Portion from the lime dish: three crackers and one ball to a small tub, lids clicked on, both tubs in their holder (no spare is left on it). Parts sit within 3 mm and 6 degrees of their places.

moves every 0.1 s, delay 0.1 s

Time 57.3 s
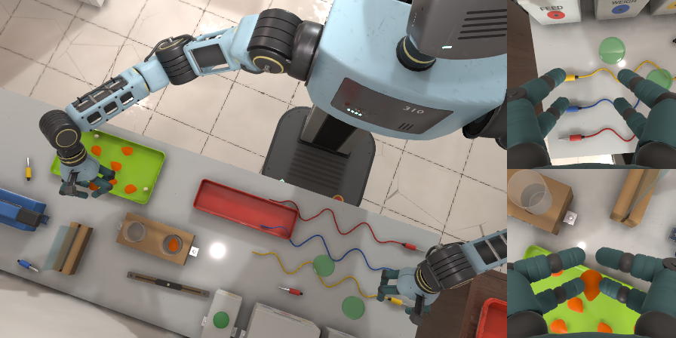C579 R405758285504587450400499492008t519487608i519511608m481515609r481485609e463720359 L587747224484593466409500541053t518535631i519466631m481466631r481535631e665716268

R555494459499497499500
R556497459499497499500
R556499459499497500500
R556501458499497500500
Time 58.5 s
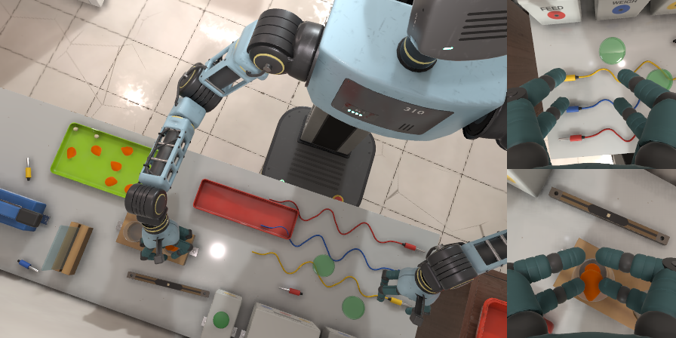C579 R452764249509586450401500483008t519487608i519511608m481515609r481485609e474731347 L587747224484593466409500541053t518535631i519466631m481466631r481535631e665716268

hold
R501500501
hold
hold
Rt500499500i500502500m500498498r500502498
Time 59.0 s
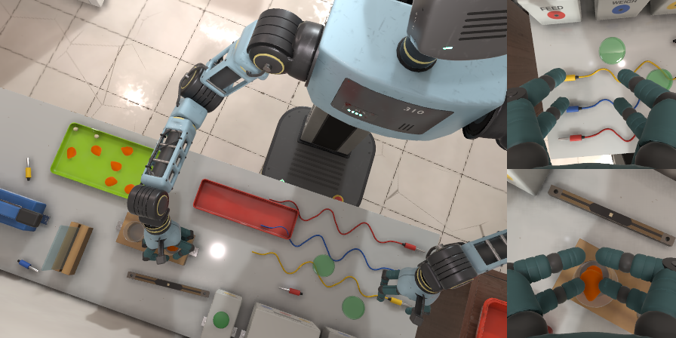C579 R453766249509586450401500483008t519487608i519511608m481515609r481485609e475732347 L587747224484593466409500541053t518535631i519466631m481466631r481535631e665716268

Rt500496500i500505501m500501499r500499499
Rt500495501i500507502m500503500r500497500
Rt500495501i500506501m500504500r500496500
hold
Rm500502500
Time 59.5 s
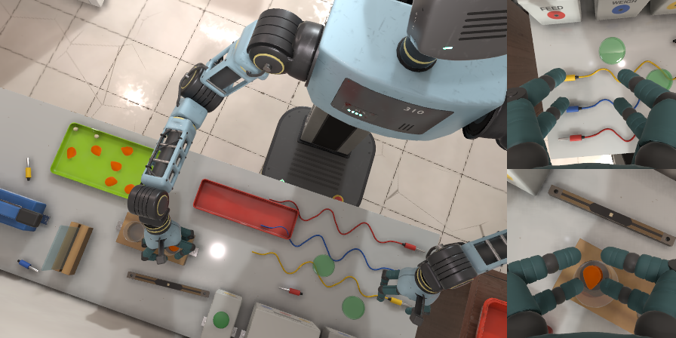C579 R453766249509586450401500483020t519482609i519518609m481518609r481483609e475732347 L587747224484593466409500541053t518535631i519466631m481466631r481535631e665716268

hold
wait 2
R496491505500503500500t500498500i500502500m500502500r500498500
R491483510500507500500
R485479516500515500500
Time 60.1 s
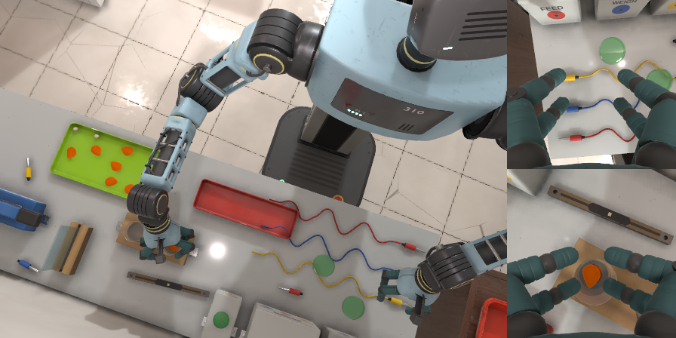C579 R452764250508586450401500485023t519481609i519519609m481520609r481481609e475732347 L587747224484593466409500541053t518535631i519466631m481466631r481535631e665716268

R480482520501521500500
R473487526501526500500
R466491532501527500500
R458494539501528500500
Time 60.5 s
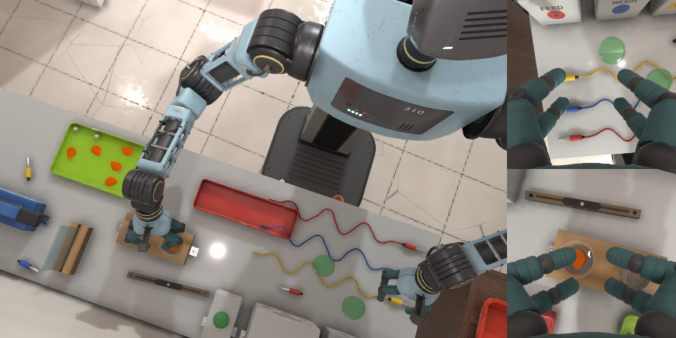C579 R444759257495587450401500510025t519479609i519521609m481521609r481479609e475732352 L587747224484593466409500541053t518535631i519466631m481466631r481535631e665716268

R452496544501527500500
R449498547501527500500
R449501547501527500500
R452506545501528500500e503499512
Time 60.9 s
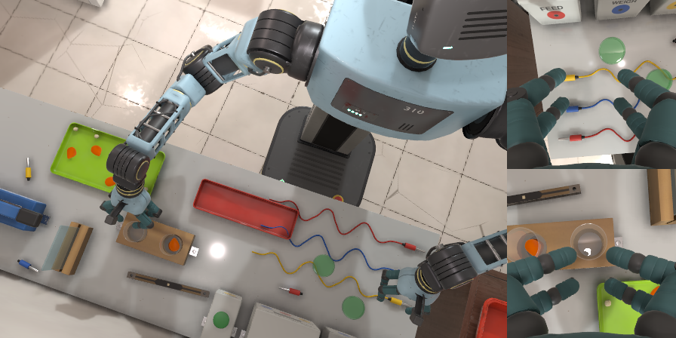C579 R426757272480587455409501542025t519479609i519521609m481521609r481479609e476732358 L587747224484593466409500541053t518535631i519466631m481466631r481535631e665716268

R456510541501528501500e503500508
R460515537501529501500e504501503
R464519533501529501500
R469525529501528500500
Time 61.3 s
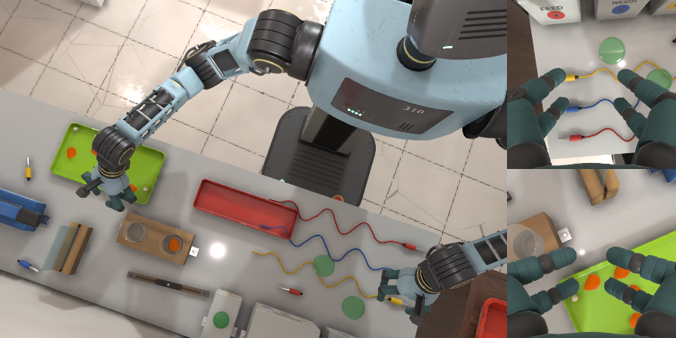C579 R410761287466587465429501570026t519479609i519521609m481521609r481479609e478732362 L587747224484593466409500541053t518535631i519466631m481466631r481535631e665716268

R474527525501526500500
R481526518501522500500
R488521512501517501500
R494513507501510501500
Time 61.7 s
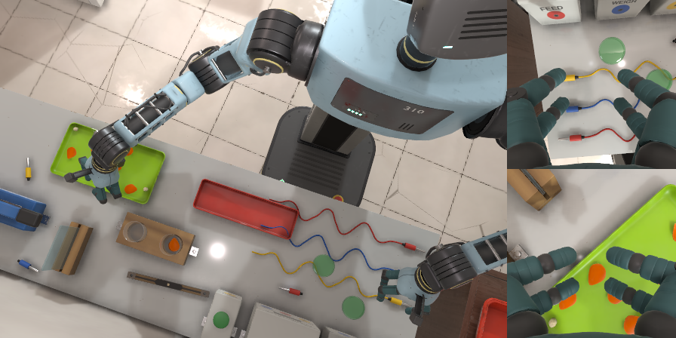C579 R401770295458588477453501588026t519479609i519521609m481521609r481479609e480733359 L587747224484593466409500541053t518535631i519466631m481466631r481535631e665716268

hold
hold
hold
R501511501500501500500
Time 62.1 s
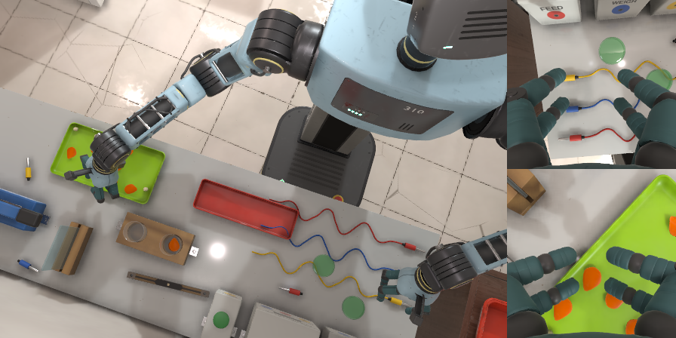C579 R400773296456588480459500591026t519479609i519521609m481521609r481479609e480734358 L587747224484593466409500541053t518535631i519466631m481466631r481535631e665716268

R501520501
R501523501
R501519501t500505500i500495500m500495500r500505500
R501512500500500501500
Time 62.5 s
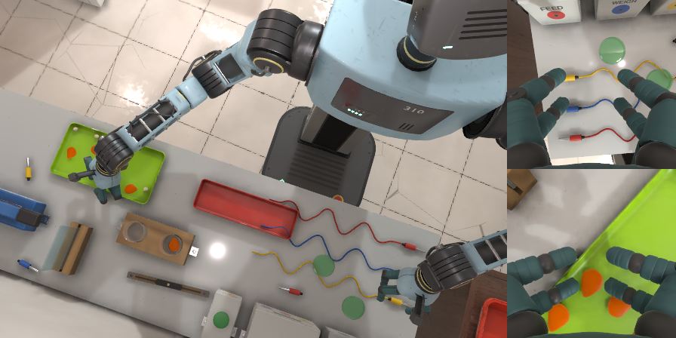C579 R400780296456588481460500591024t519480609i519520609m481520609r481480609e482735357 L587747224484593466409500541053t518535631i519466631m481466631r481535631e665716268

R502506500t500505500i500495500m500495500r500505500
R501502500t500505500i500495500m500495500r500505500
R501501501t500505500i500495500m500501500r500499500
Rt500500499i500499499m500499499r500501499
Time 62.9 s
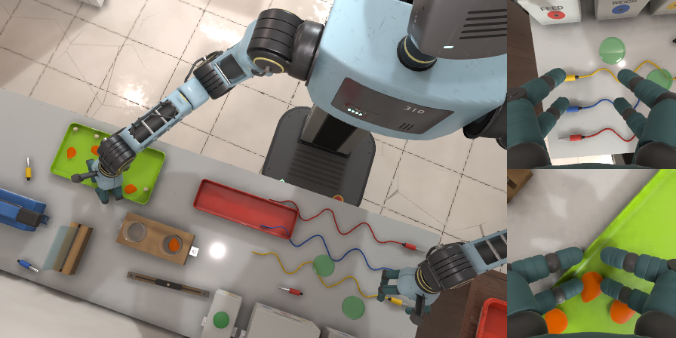C579 R400781296455587481460500591013t519486609i519515609m481516609r481484609e482736357 L587747224484593466409500541053t518535631i519466631m481466631r481535631e665716268

Rt500500499i500499499m500497498r500503498
Rt500499499
R501500501i500500499r500503499
R501498501i500499499r500503499
R501495501t500501500
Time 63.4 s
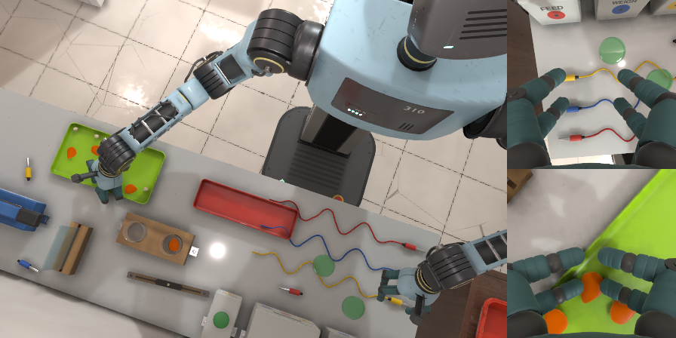C579 R400781296455587481460500591011t519487608i519513608m481515608r481485608e482736357 L587747224484593466409500541053t518535631i519466631m481466631r481535631e665716268

R500489501i500499500
R500483501m500499500r500501500e495497503
R500479501t500501500i500499500m500499500r500501500e494496503
R501479501t500500501i500501501m500501501r500500501e494496502
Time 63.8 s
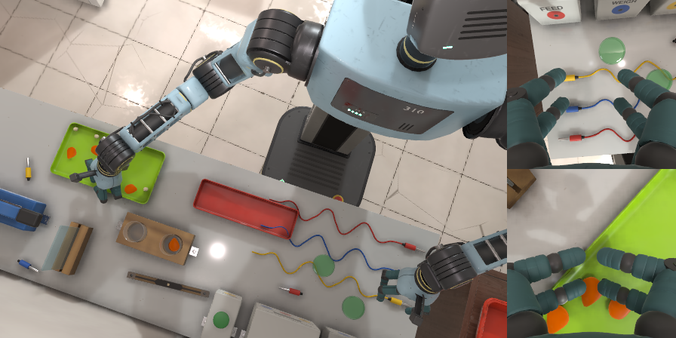C579 R400778296455587481460500591009t519487608i519512608m481514607r481487608e482735357 L587747224484593466409500541053t518535631i519466631m481466631r481535631e665716268

R501485500t500501500i500499500m500499500r500501500e496498501
Rt500501500i500499501m500498501r500502501
Ri500498500m500499500r500502500
Rm500499500
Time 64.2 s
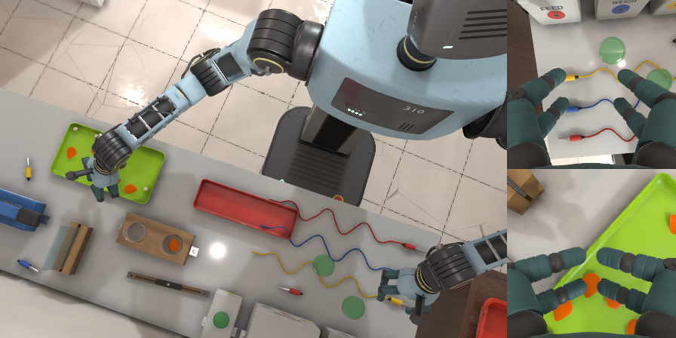C579 R400773296455587481460500591008t519488609i519512608m481513608r481488608e481734358 L587747224484593466409500541053t518535631i519466631m481466631r481535631e665716268

R500499501i500499500
Rt500501500i500499500m500498500r500501500
Rm500499500
Ri500499500m500499500r500502500
R500499501t500500501i500501501m500500501r500500501
Rr500499501
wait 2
R509499498500499499500t500494500i500506500m500506500r500494500
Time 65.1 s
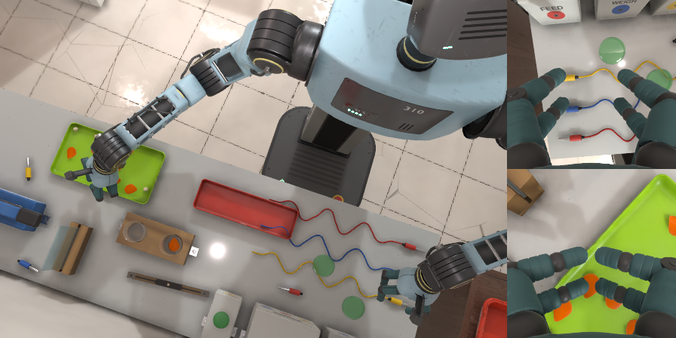C579 R400773296455587481460500591006t519489609i519511609m481511609r481489609e480734358 L587747224484593466409500541053t518535631i519466631m481466631r481535631e665716268

R517499494500498499500t500489500i500511500m500511500r500489500
R527499490500497499500
R532499488500496499500
R531499489500496499500
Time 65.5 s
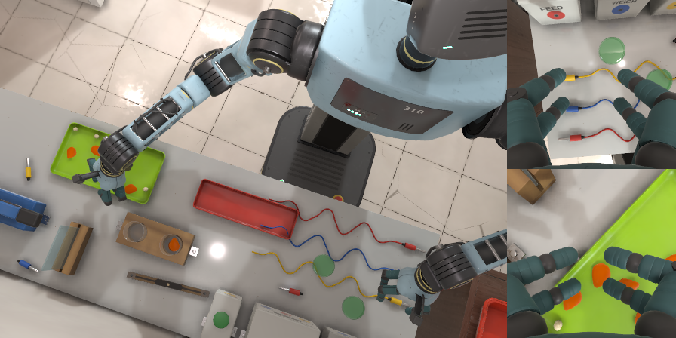C579 R406773294457588480457500590025t519480609i519520609m481520609r481480609e482735359 L587747224484593466409500541053t518535631i519466631m481466631r481535631e665716268

R525500491500497499500
R515500494
hold
hold
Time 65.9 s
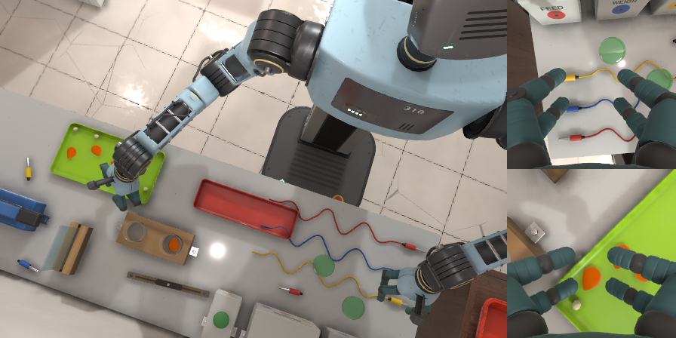C579 R414773290458588479454500589028t519478609i519522609m481522609r481478609e487737359 L587747224484593466409500541053t518535631i519466631m481466631r481535631e665716268

R501499501
hold
R501501501
R501510501500499500500
R501519501
R501522501e502500502
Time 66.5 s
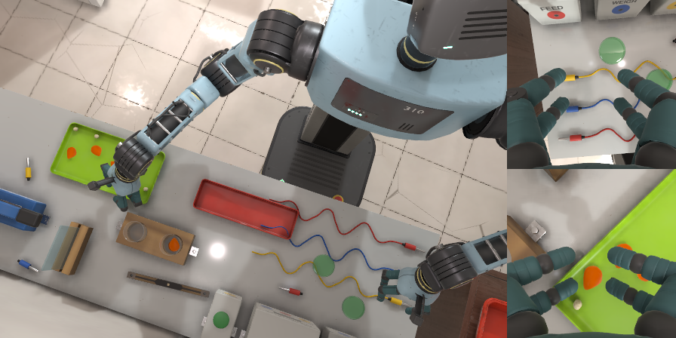C579 R414774290458588478454500589028t519478609i519522609m481522609r481478609e487737359 L587747224484593466409500541053t518535631i519466631m481466631r481535631e665716268

R501519501t500506500i500494500m500494500r500506500
R501512501500500501500t500504500i500497500m500497500r500503500
R501506501t500502499i500497499m500497499r500503499
Rt500505500i500495500m500495500r500505500
